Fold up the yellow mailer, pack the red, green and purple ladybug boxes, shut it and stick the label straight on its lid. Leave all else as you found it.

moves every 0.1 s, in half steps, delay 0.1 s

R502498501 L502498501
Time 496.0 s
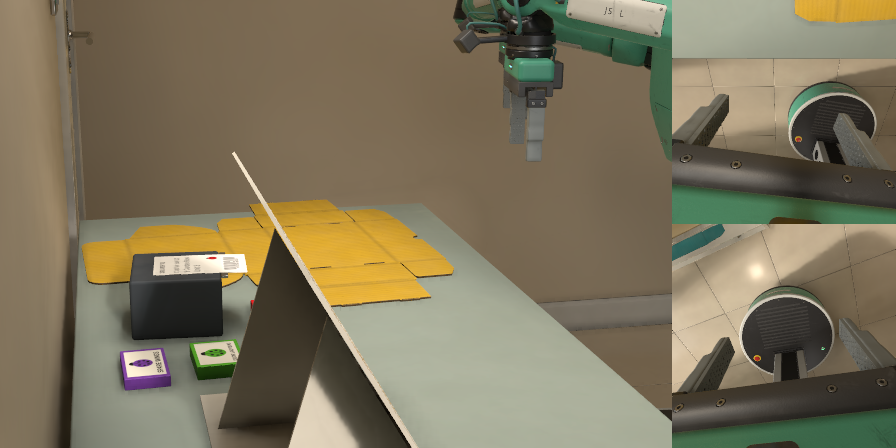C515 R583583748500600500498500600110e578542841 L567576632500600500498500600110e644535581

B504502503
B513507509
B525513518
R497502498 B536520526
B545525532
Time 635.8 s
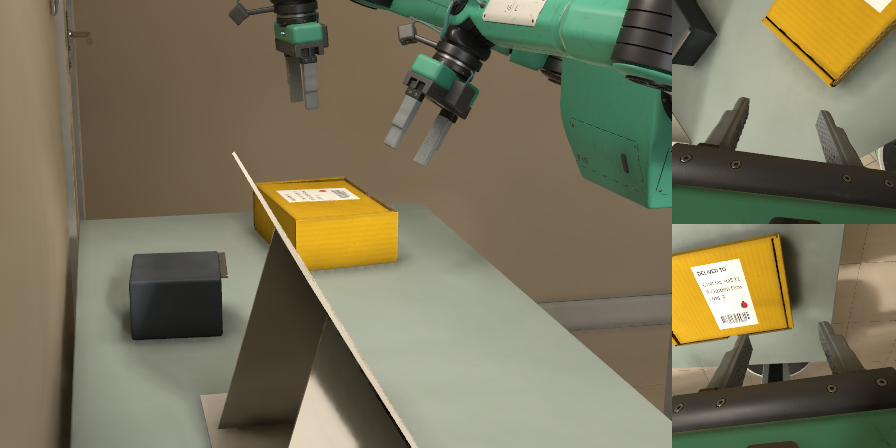C515 R490571696508600503468500595070e520524781 L526578636453587484558544568070e593530562

hold
hold
hold
hold
hold
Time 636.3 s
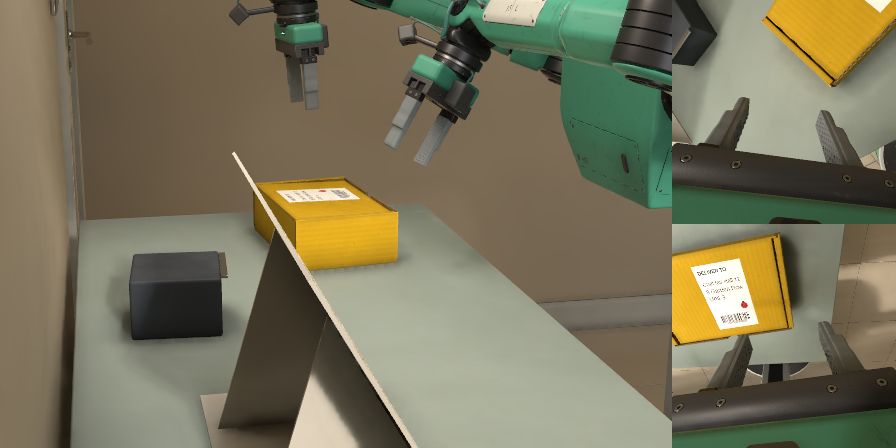C515 R490571695508600503468500595070e520524781 L527578636453587484558545568070e593530562

hold
hold
hold
hold
hold
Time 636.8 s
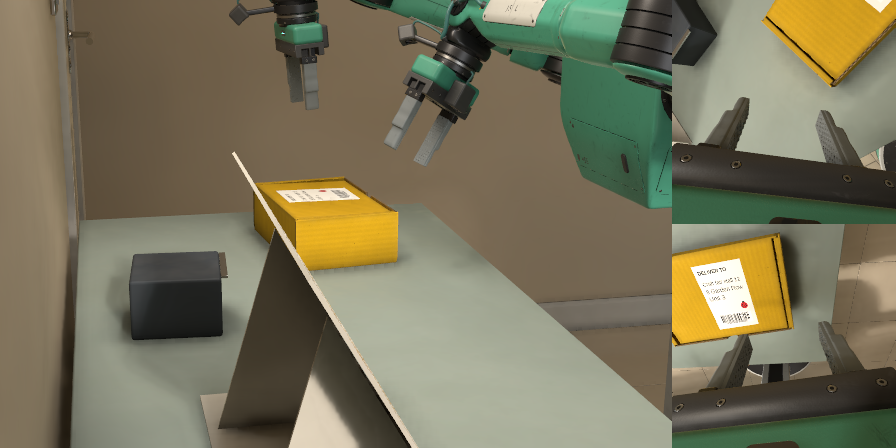C515 R490571695508600503468500595070e520524781 L527578636453587484558545568070e593530562

done
